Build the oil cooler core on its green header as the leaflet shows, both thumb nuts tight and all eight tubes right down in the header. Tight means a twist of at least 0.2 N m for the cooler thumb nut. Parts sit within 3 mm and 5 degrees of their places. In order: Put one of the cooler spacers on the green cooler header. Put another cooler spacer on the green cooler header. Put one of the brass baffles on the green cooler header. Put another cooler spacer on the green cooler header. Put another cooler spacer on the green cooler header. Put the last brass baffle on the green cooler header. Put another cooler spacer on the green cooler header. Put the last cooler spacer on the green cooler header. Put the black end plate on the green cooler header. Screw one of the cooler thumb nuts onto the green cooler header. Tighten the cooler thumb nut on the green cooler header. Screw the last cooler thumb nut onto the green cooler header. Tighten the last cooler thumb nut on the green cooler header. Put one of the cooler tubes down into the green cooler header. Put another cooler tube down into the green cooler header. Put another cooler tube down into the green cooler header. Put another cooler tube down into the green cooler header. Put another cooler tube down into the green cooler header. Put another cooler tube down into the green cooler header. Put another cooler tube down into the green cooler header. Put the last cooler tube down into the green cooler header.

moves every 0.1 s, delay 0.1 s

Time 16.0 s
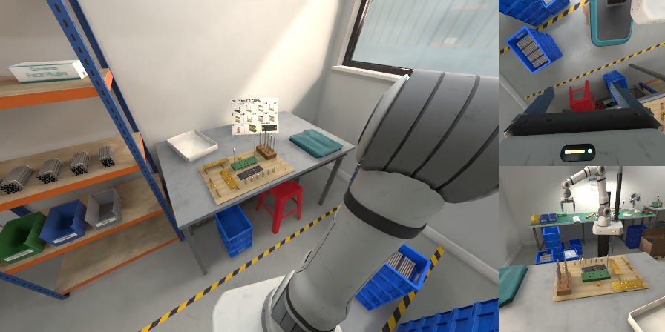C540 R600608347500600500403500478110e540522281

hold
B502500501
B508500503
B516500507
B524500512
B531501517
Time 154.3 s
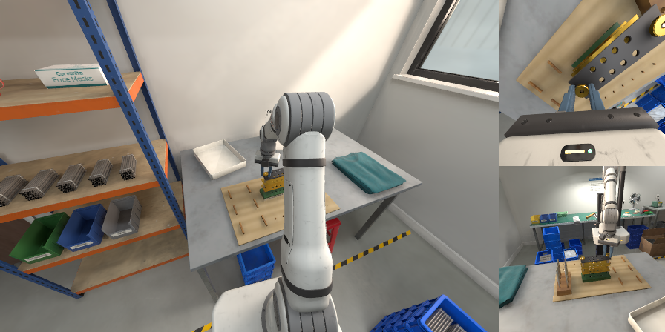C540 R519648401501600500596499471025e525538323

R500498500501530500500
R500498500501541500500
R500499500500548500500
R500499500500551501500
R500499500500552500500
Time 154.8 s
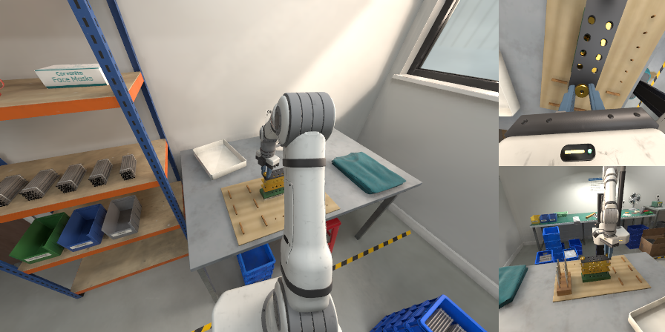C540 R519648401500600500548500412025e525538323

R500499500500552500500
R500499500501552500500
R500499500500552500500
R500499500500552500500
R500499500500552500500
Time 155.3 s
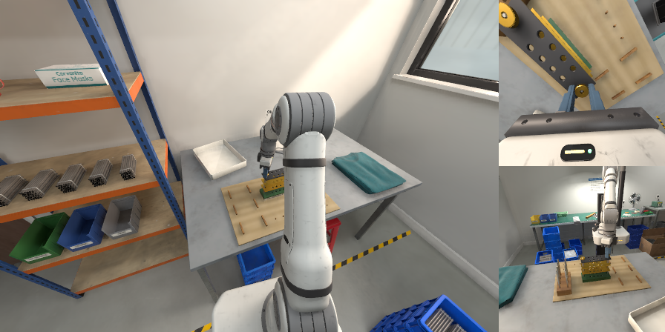C540 R519648401500600500454500411025e525538323

R500499500500552500500
R500499500500552500500
R500499500500552500500
R500499500500552500500
R500499500500552500500
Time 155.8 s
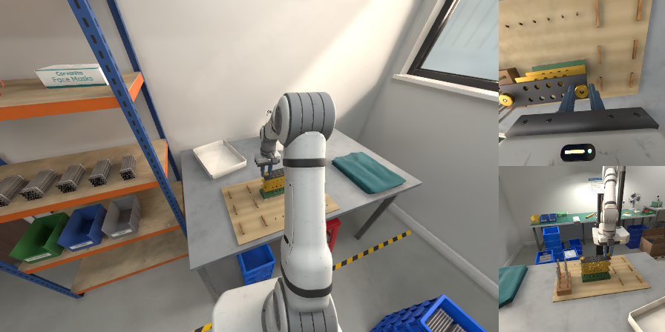C540 R519648401500600500401500489025e525538323

R500499500500552500500
R500499500500552500500
R500499500500552500500
R500499500500552500500
R500499500500552500500
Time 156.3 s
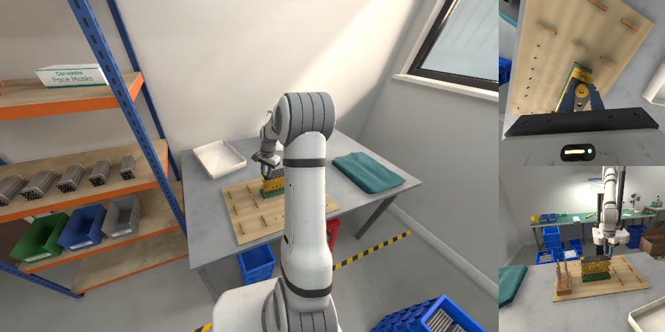C540 R519648401500600500436500577025e525538323

R500499500500552500500
R500499500500552500500
R500499500500552500500
R500499500500552500500
R500499500500552500500
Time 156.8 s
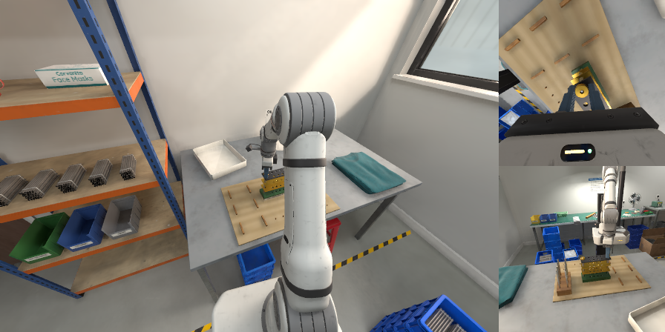C540 R519648401500600500528500596025e525538323

R500499500500552500500
R500499500500551500500
R500499500500545500500
R500499500500535500510
R500499500500520500508
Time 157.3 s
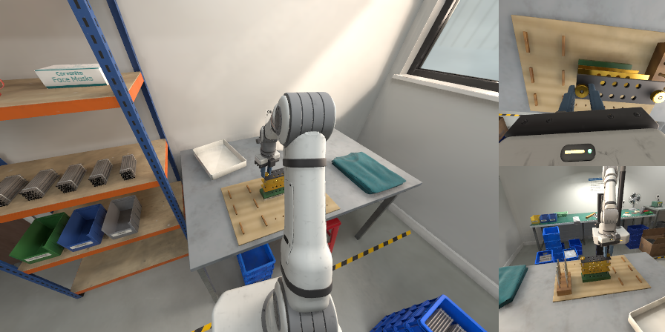C540 R519648401500600500593500538028e525538323

R500499500500507500500
R500499499
R500500499500498500500
R500500499500486500500
R500500500500471500500
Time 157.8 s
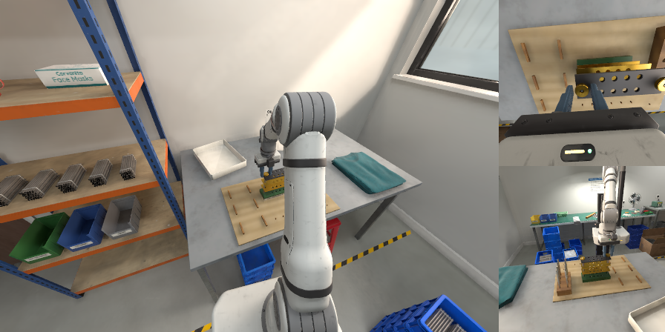C540 R519648401500600500590500543033e525538323

R500500500500459500500
R500500500500452500500
R501500500500449500500
R501500500500448500500
R500499500500448500500
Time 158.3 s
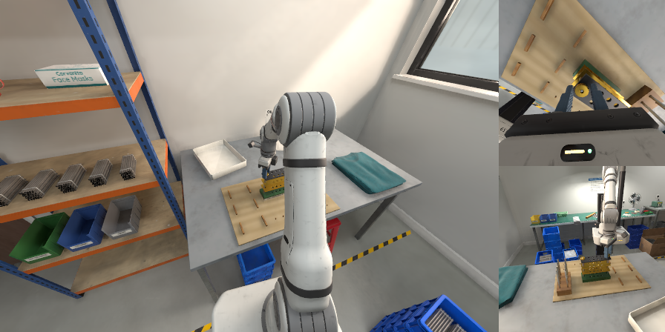C540 R520648401500600501524500597033e525538323

R499499500500448500500
R500500500500448500500
R500500499500448499500
R500500499500448499500
R500499500500448500500
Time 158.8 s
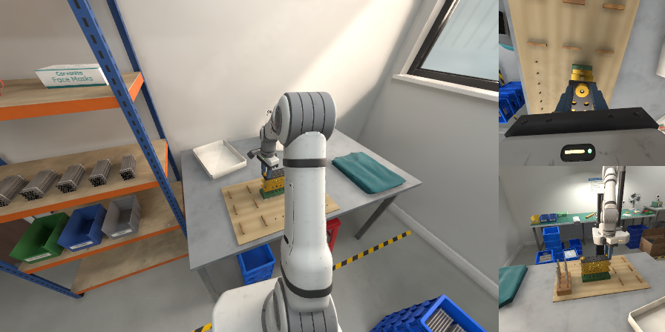C540 R519648401500600501432500573033e525538323

R500500500499448500500
R500500500499448500500
R500500500500448500500
R501499500500448500500
R500499500500448500500
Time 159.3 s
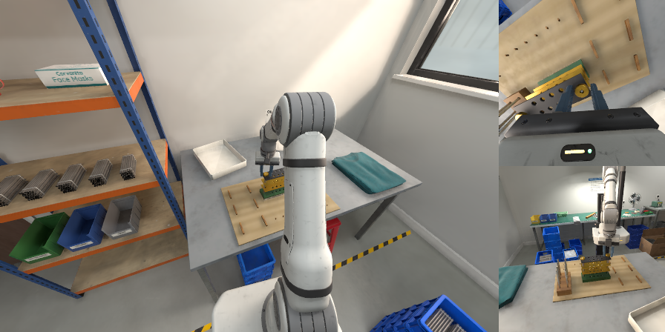C540 R520648401500600500401500484033e525538323

R500500500500448500500
R500500500500448500500
R500500500500448500500
R500500500500448500500
R500500500500448500500
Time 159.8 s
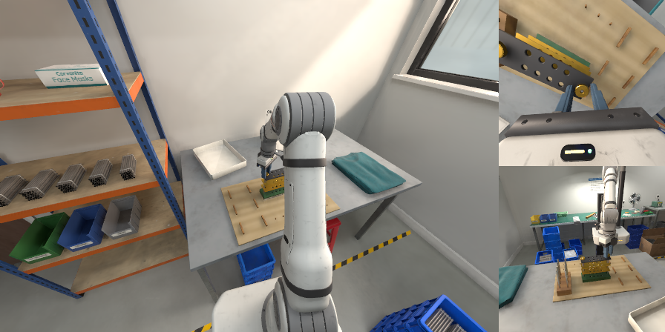C540 R519648401500600500468500405033e525538323

R500499500500448500500
R500499499500449500500
R500500499500449500500
R500500500500448500500
R500500500500448500500
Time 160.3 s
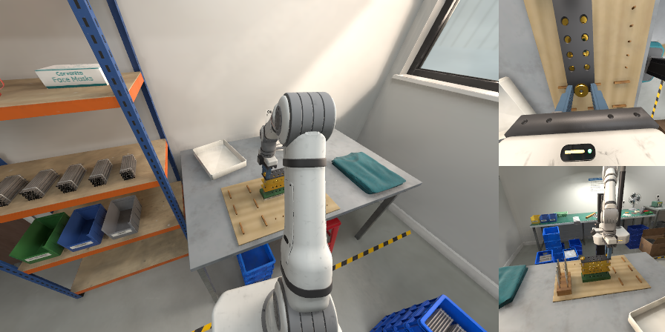C540 R519648401500600500552500415033e525538323

R500500500500449500500
R500500500500455500500
R500500500500465500500
R500499500500480500500
hold
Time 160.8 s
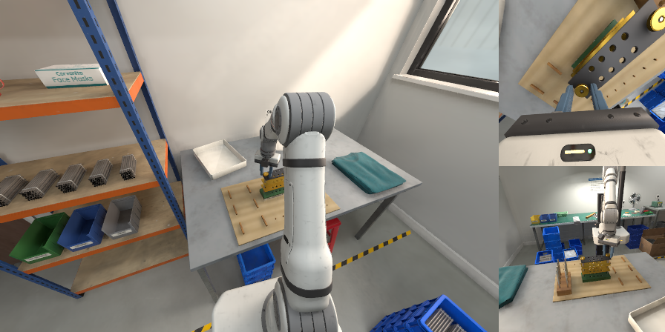C540 R519648401500600500595500470033e525538323

hold
R500500500500500500483
hold
hold
hold
hold
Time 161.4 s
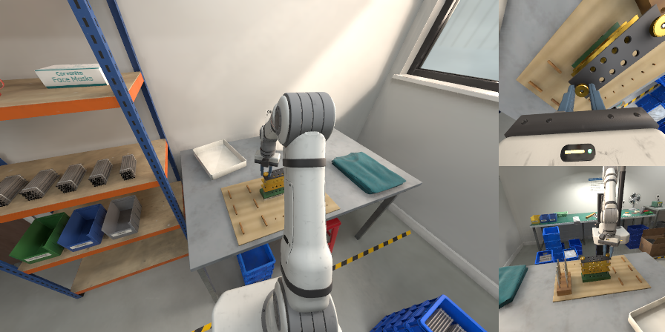C540 R519648401500600500596500471025e525538323

hold
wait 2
R500500500500515500500
R500500500501530500500
R500500500501541500500
R500500500500548500500
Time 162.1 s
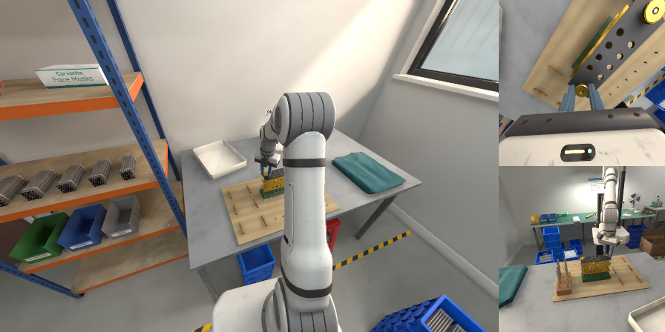C540 R519648401500600500583500444025e525538323

R500500500500551500500
R500500500500552500500
R500500500500552500500
R500500500500552500500
R500500500500552500500
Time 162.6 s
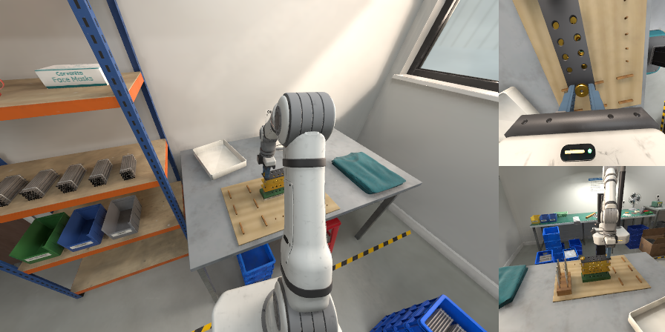C540 R519648401500600500491500400025e525538323

R500500500501552500500
R500500500501552500500
R500500500500552500500
R500500500500552500500
R500500500500552500500
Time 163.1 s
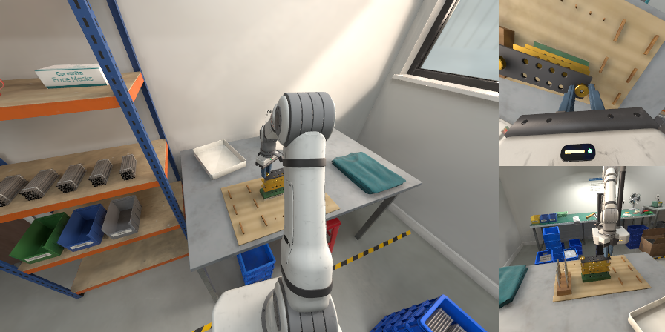C540 R519648401500600500417500444025e525538323

R500500500500552500500
R500500500500552500500
R500500500501552500500
R500500500501552500500
R500500500500552500500
